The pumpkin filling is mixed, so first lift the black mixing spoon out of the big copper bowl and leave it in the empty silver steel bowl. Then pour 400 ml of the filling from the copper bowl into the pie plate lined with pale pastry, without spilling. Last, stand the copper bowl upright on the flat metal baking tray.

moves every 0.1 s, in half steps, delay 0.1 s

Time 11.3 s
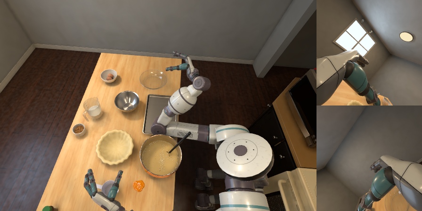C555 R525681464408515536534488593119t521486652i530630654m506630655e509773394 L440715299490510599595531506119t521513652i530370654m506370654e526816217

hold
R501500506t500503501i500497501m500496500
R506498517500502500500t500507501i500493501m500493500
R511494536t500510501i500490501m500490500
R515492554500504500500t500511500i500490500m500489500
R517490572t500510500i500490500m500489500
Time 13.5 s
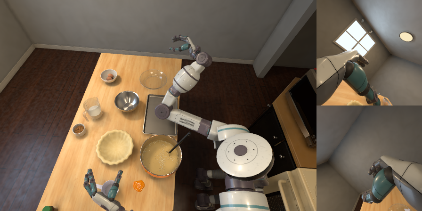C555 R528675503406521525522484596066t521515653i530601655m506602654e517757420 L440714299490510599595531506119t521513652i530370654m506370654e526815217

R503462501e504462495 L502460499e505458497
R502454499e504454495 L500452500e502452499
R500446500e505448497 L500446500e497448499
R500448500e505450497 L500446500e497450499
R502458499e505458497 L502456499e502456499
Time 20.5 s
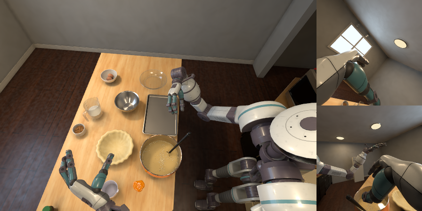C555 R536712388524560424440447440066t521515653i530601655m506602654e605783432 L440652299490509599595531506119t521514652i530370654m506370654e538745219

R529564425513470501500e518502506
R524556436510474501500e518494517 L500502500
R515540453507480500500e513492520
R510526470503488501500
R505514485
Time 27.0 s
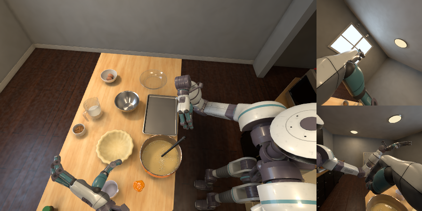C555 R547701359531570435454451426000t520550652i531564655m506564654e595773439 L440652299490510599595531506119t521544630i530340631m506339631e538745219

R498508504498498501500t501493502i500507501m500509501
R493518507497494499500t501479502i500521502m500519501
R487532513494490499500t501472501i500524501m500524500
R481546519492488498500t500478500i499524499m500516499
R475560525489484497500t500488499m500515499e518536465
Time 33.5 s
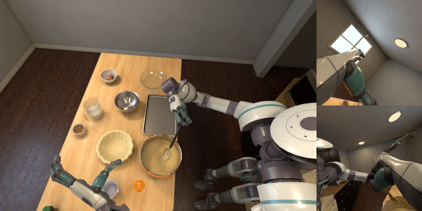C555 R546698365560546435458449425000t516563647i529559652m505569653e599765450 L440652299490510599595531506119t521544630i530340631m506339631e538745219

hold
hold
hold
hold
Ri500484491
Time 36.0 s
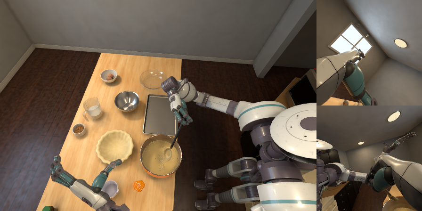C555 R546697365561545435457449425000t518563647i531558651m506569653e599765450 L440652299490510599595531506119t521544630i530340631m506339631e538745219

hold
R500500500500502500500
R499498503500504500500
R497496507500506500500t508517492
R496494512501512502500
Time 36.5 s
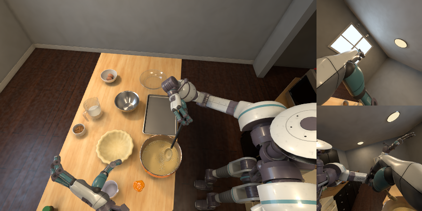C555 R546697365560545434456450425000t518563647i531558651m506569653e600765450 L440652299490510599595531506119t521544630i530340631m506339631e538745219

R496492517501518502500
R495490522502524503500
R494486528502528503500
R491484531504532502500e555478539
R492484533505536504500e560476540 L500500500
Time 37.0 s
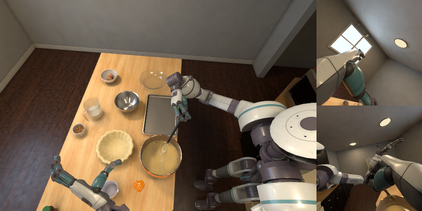C555 R544695369549547427446450432000t518563647i531558651m506569653e607763456 L440652299490510599595531506119t521544630i530340631m506339631e538745219

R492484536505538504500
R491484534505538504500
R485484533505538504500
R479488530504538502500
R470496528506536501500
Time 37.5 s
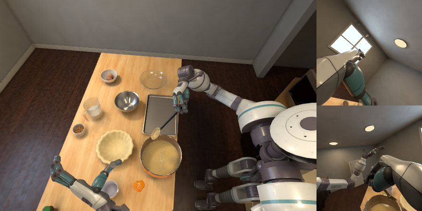C555 R540691378518552417427451453000t518564647i531558651m506569653e623757465 L440652299490510599595531506119t521544630i530340631m506339631e538745219

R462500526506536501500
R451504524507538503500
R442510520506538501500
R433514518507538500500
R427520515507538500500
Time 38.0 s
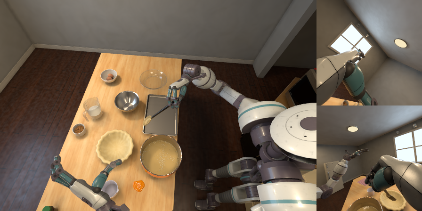C555 R527691385490556418415452478000t518564647i531558651m506569653e632751470 L440652299490510599595531506119t521544630i530340631m506339631e538745219

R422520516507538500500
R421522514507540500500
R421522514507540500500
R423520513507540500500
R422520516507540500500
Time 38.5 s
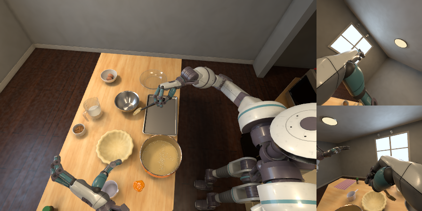C555 R506697389465561429411454504000t518564647i531558651m506569653e631740476 L440652299490510599595531506119t521544630i530340631m506339631e538745219

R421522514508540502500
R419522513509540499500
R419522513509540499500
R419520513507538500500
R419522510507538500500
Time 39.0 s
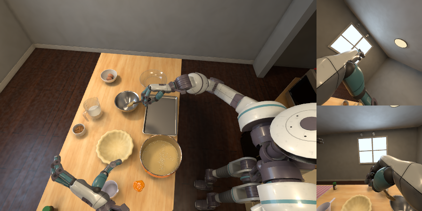C555 R485702394444566449417453531000t518564647i531558651m506569653e614746469 L440652299490510599595531506119t521544630i530340631m506339631e538745219

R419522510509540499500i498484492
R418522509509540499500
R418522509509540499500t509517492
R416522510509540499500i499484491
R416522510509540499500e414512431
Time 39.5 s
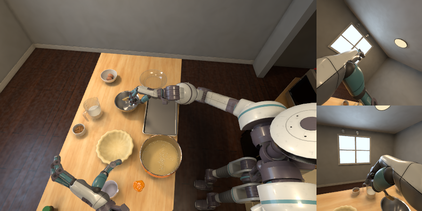C555 R465707398432568472430452552000t517563647i530558651m506569653e592756453 L440652299490510599595531506119t521544630i530340631m506339631e538745219

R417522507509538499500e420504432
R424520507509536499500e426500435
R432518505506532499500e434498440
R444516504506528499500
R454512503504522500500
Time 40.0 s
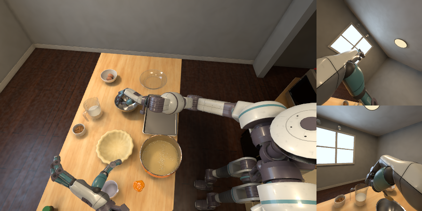C555 R443713402428570501451448570000t517563647i530558651m506569653e573757437 L440653299490510599595531506119t521544630i530340631m506339631e538745219

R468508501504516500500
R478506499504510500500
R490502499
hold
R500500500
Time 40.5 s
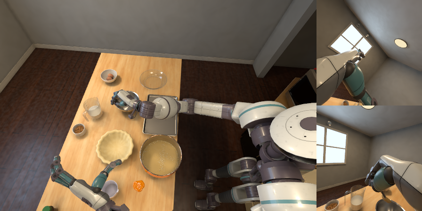C555 R435715403430570512460446574000t517563647i530558651m506569653e565757430 L440652299490510599595531506119t521544630i530340631m506339631e538745219

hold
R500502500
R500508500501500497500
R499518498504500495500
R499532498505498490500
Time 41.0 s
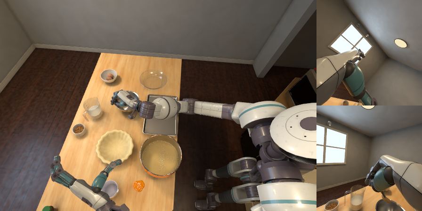C555 R435715403430570513460447574000t517563647i530558651m506569653e565757430 L440652299490510599595531506119t521544630i530340631m506339631e538745219

R499546498508496486500e509502511
R499558498508494483500e512502511
R498568497509494480500e513504509
R499572494511492479500t509515493i499486493e510504505
R499572494511494479500t509516493e508506505
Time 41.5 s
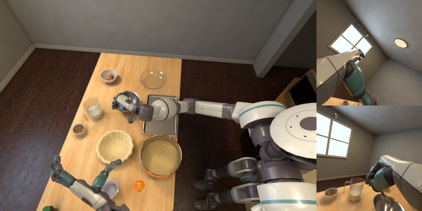C555 R435727403438577515451447570000t517563647i530558651m506569653e567758431 L440652299490510599595531506119t521544630i530340631m506339631e538745219

R499572494512494481500t509515493e508508502
R499566494512496485500t508509497i499489495m500493497e507508500
R500560493513498490500t509512494i499487493m501492496e509510499
R500558493513498494500t509512495e510512496
R499554491514498496500m501492496e508514495
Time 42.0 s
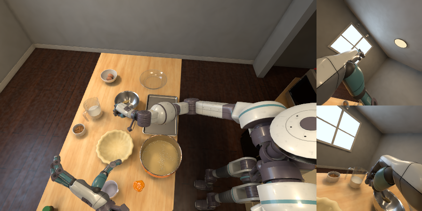C555 R435747402450584521440449561000t517563647i530558651m505569654e569760431 L440652299490510599595531506119t521544630i530340631m506339631e538745219

R500548493512500497500t509508497i500491495m501493497e508512495
R500544496509500499500e508510497
R500534500506500499500t506504499i499497499m501496498
R499526503t506505499i498497499m500495498
R502520503t506508497i498494497m500494497
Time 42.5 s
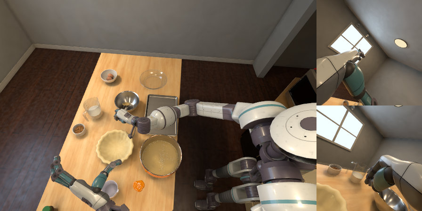C555 R435759401452583529438444556000t518563647i531558651m506570654e572763431 L440653299490510599595531506119t521544630i530340631m506339631e538745219

R502514503501500502500t507512495i499490495m501492496
R501508502t508515493i499487494m501490496
R498504501500500500500t508518491i499486493m502489495
Rt508517491m501490495
Rt506511494i500491496m501493497
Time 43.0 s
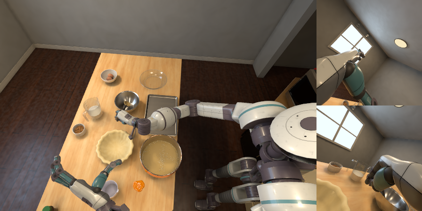C555 R435762401452582530438444555000t517564648i530558651m505570654e573764430 L440652299490510599595531506119t521544630i530340631m506339631e538745219

Rt505504498i501496499m500495499
Rt504500499i502499500m500497499
Rt500490503i502512504m499504501
Rt499460508i503543507m498528504
Rt500417499i502576498m498566497
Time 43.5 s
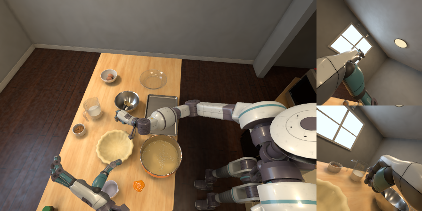C555 R435762401452583530438444555000t518562647i533558652m504570654e573764430 L440652299490510599595531506119t521544630i530340631m506339631e538745219

Rt500411486i503589478m501578482
Rt502434476i499563474m502562475
Rt503466480i496526484m503532481
Rt504487490i495507494m501510492
Rt502495496i497504495m501502496
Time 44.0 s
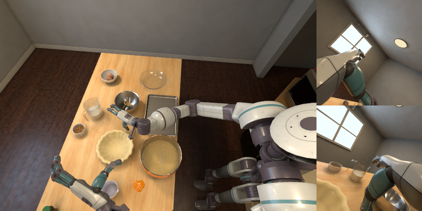C555 R435762401452582530438444555119t518460634i534659635m504659636e573764430 L440652299490510599595531506119t521544630i530340631m506339631e538745219

Rt501498498i498503496
Ri499501497
R502498499t498500498i499499499 L502502499
R505488497t501500499 L506510499
R512476493 L511524498497500499500
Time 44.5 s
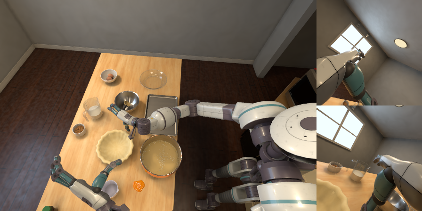C555 R435762401452582530438444555119t520455630i531660631m505661632e573764430 L440653299490510599595531506119t521544630i530340631m506339631e538745219

R520456487 L520544497496502498500
R531440485e496486512 L530562495495502496500
R543430494494496499500e504482526 L539582494494504494500
R553432509490494499500e519484538 L546592495492504495500
R562446532482490497500e543488553 L547596496492506495500
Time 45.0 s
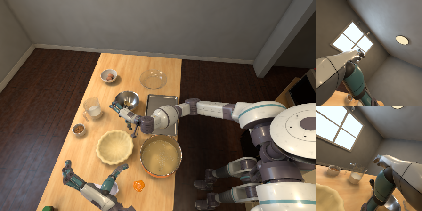C555 R442750399452583528438445555119t522455630i530660631m505661632e573761433 L446666298492514599596529504119t521544630i530340631m506339631e546753214

R570462551475486497500e567490569 L547596496491506494500
R576478561470482497500e589492579 L546596497491506494500
R578490560468482499500e602490580 L547598499491506494500
R580498552467480497500 L548598498491506494500
R579502540466480498500 L547596496490506495500
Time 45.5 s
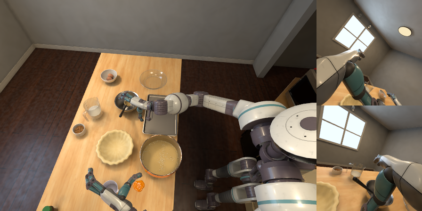C555 R460742410451587503430458557119t522455630i530660631m505661632e591759451 L459692297496521598597524498119t521544630i530340631m506339631e562766207

R578514527466480498500 L545598496489506493500
R579522517466480498500 L546598497490506492500
R579528505467480497500 L547598499490506492500
R578534493467480497500 L546598502490506492500
R577542480466480498500 L546596502489506493500
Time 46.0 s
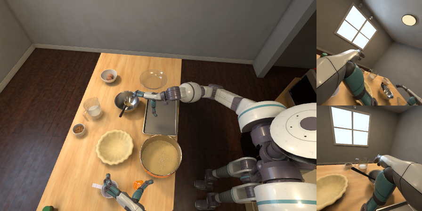C555 R481745414455584469419476553119t522455630i530660631m505661632e621756465 L471718296502529596598517493119t521544630i530340631m506339631e579775200

R575550469466482498500 L548596501489506493500
R572556460467482497500 L548598501489506493500
R571560451469482496500 L547598504487508491500
R568562446470482497500 L545596505487508491500e548512486
R564564441472482496500 L545594505487506491500e547512489
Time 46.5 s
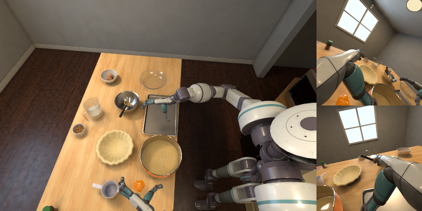C555 R501757405464571439410492543119t522455630i530660631m505661632e647758466 L484744297509538592599510486119t521544630i530340631m506339631e595779194

R560566434475484497500 L547596508486506490500
R556562432476486499500 L547592508486508490500
R548558437477486498500 L543586508487508491500
R540550447482488497500 L536572508489506493500
R528536461487492499500 L526552507491504494500
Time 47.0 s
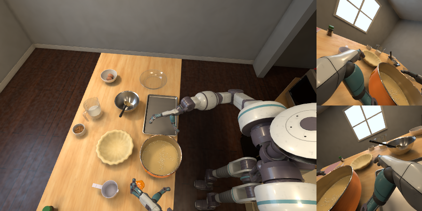C555 R517772387475555421405502531119t522455630i530660631m505661632e663764460 L497768298518547587598500480119t521544630i530340631m506339631e607781191

R517524475492496498500 L518534506492504495500
R507510489 L508516502496502498500
R502504496
R500502500500498500500
hold
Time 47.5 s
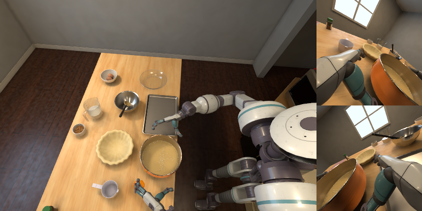C555 R521777381478550416404505528119t522455630i530660631m505661632e666766457 L501777299521550584597496478119t521544630i530340631m506339631e609781190

hold
R499504491t500502501i500497502m500497502 L501504509t500498501i500502502m500502502
R497508480t500506505i500494506m500494506 L503510520t500494504i500505505m500505505
R493516467t500508509i500491509m500491509 L506520532t500492508i500508508m500509508
R490522457t500511510i500489510m500489510 L506526543t500490509i500510509m500510509
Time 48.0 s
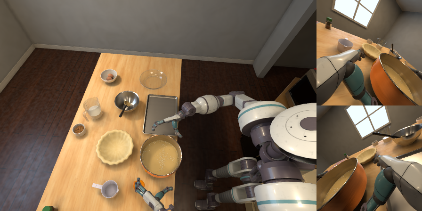C555 R521778379479550416404504527119t522457631i530657633m505658634e665767457 L502778301521550584597496478119t521542632i530342633m506341633e609782191

R490526450t500511508i500488509m500489509 L507532552t500489509i500511509m500511509
R489522448t500510506i500493505m500493504 L508530554t501492507i500502501m500501500
R490518454t500505504i500498501m500498500 L509522549t500492505i500507503m500502500
R491512463t500505502i500493502m500496500 L509516541t500505497i500503502m500502502
R493506469t500493496i500498501m500498502 L507508533t500504497
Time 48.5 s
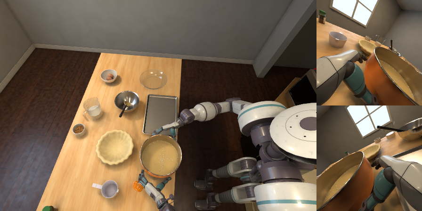C555 R518784367479550416404504527119t522473644i530644644m506645645e661777447 L503785314522550584597496477119t522527644i530353642m506351641e609788199

R493500474t500495496i500501500m500501500 L507504531t502507496i500497499m500503504
R495500470t502499499i502498501m500502499 L509500530t502497502i501504502m500500499
R496500472t503503502m500501499 L510500531m500500499
R496500474t504501501 L509500530
R495500477i504489506 L509502530
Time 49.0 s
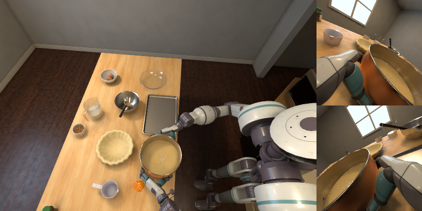C555 R517785362478550416404505528119t516468641i526652639m506645645e659782442 L504786319522550584597495477119t516535639i526348639m506355644e608790203

R496500479
hold
L508502524
hold
R500498481 L508502524
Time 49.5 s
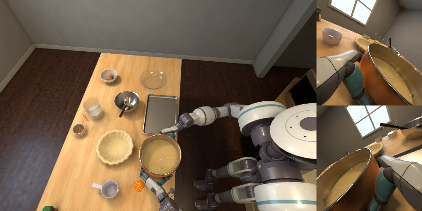C555 R516785361478550417404504528119t513467640i524656636m505645644e658783441 L505785320522550584597495477119t514534640i525345638m505354644e607790203

R500494477 L510498527
R497488473 L511492529
R499478475 L511480529
R499466475 L510470527
R501454476 L510456524
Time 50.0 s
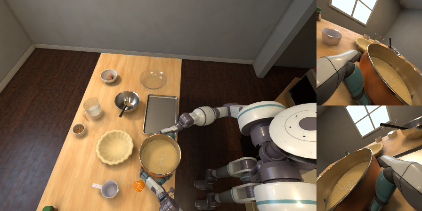C555 R516784361478551417404505529119t508468640i522657635m503647644e657784441 L505785321522550583597494478119t510533640i522344637m504353643e607790204

R504446476 L514448522
R506450475 L515450521
R504458476 L514458522
R502468477 L511468521
R502476477 L511476521
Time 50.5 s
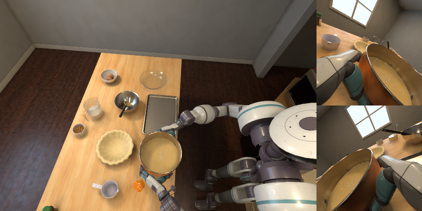C555 R515774360477551417404505529119t506468640i522658635m503647644e654783442 L505775321521550584598495479119t507533640i522344636m503352643e604789204

R504484476
L514488522
hold
hold
R499490479 L508492524501502502500
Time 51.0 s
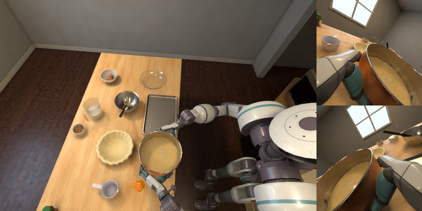C555 R515772360477551417404504529119t506468640i522658635m503647644e653783442 L504773321521550584598495479119t507533640i522344636m503352643e603789204

R493488481498494497500 L503490527502502499500
R484484486499494494500 L496486531500500496500
R476482492497492492500 L491482534499498494500
R466480495496490490500 L482478539500498493500
R460476499498490489500 L477478543499496491500e454506548
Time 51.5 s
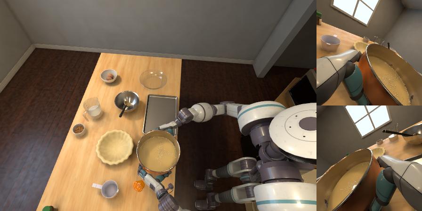C555 R513771362479551416404508528119t506468640i522658635m503648644e648782444 L502772322522550584598491480119t506533640i522344636m503352643e599789206

R454472503499490487500 L472476546500496488500e446504553
R451470505498490485500 L469472548499496487500e441500553
R451472505497490483500 L469472548499496487500
R453474504497488483500 L470472547499494487500
R456476502498488485500 L474474545499494487500
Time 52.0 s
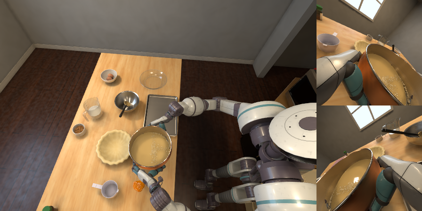C555 R500767368492551414405522522119t506468640i522658635m503648644e631775450 L491768329524548584596477485119t506532640i522343636m503352643e586788215

R458474500498490485500 L476474545499494487500
R462476500496490486500 L478474544497496488500
R464478499496490486500 L480476543497496488500
R464480499498490485500 L482476542499494487500
R466476498496488486500 L482476542500494488500
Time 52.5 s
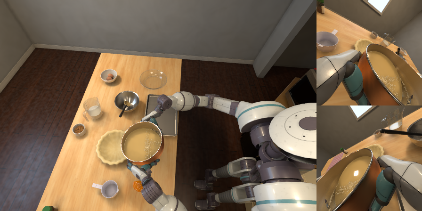C555 R489764374504549413408535516119t506468640i522658635m503648643e614770452 L483765334526547584593464491119t506532640i522343636m503351643e574785224

R469478496497490488500 L483476541499494491500
R472480494498492489500 L487478539499496491500
R479480489497492492500 L490478537500496493500
R484480486499492494500 L495478534500498496500
R492482484 L500482531500498500500
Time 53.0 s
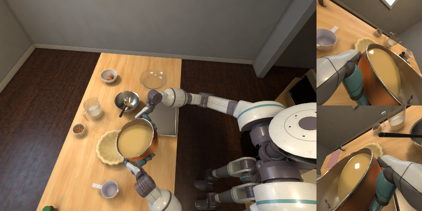C555 R480762379516545412413549509119t507468640i522659634m503649643e600765451 L476763339527545585587451498119t507532640i522343636m503351643e566782231

R497484480500496500500 L503482527501500502500
R502486477498496501500
hold
L509486522
hold
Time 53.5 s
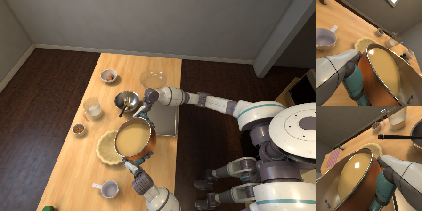C555 R477761380520544412415553507119t507468640i522659634m503649643e596763450 L474762340528544585585447500119t507532640i522343636m503351643e563781233

hold
hold
hold
hold
hold
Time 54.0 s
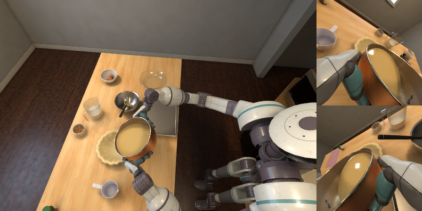C555 R477761380520544412415553508119t507468640i522659634m503649643e596763450 L474762340528544585585447500119t507532640i522343636m503351643e563781233

hold
R510486475499496503500 L511484521500500504500
R510486475498496501500 L513484520501500502500
R510486475498496501500 L513486520501502502500
R509486473499496498500 L513486520500502500500
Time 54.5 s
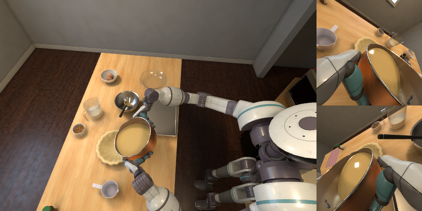C555 R477761380520544412416554507119t507468640i522659634m503649643e596763450 L474762340528544585584446500119t507532640i522343636m503351643e563781233

R507484474499496498500 L511484521502502499500
R507480474499498498500 L511482521502500499500
R508482476499498498500 L511482521502500499500
R508482476498496497500 L511482521502502499500
R506484475498496497500 L509482522500502500500
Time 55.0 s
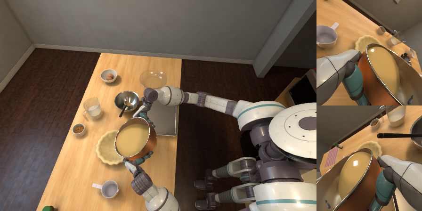C555 R478760380522542412419558507119t507468640i522659634m503649643e594762450 L475762340530542586581442500119t507532640i522343636m503351643e562780234

R506484475499498498500 L509482522500502500500
R507486474499496498500 L509482522502502499500
R508486476499496498500 L509484522502500499500
R507484474499498498500 L511484521500500500500
L511484521501502502500
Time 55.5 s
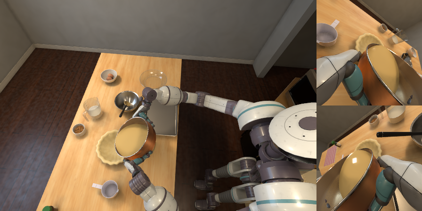C555 R478760380525541412423563507119t508468640i522659634m503649643e592761450 L475761340533540585577437500119t507532640i522342635m503350642e560779235

R506484475499496503500 L509482522
R506484475499496503500 L509484522502502503500
R506484475498498501500 L509484522501500502500
R507484474498498501500 L511484521
L511484521500502504500
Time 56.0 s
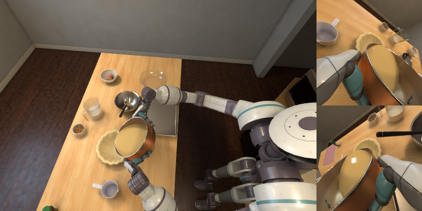C555 R478759380526540412425565507119t508468640i522660634m503649643e591760450 L474761340534539585575434500119t507532640i522342635m503350642e559778235

R507482474499496503500 L511482521500502504500
hold
R506484475499498503500 L509484522502500503500
R507486477498498501500 L509484522
L509484522502502503500
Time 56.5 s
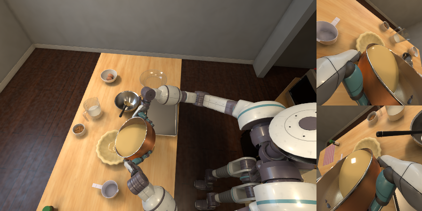C555 R478759380527539412426567507119t508468640i522660634m503649643e590760450 L474760340535539585574433500119t507532640i522342635m503350642e559778236

R507486474499496503500 L509484522499502503500
R507486474499496503500
R507486474499496503500 L511484521500500504500
R507486474499498503500 L511486521502500503500
R506484475498498501500 L511484521502502503500
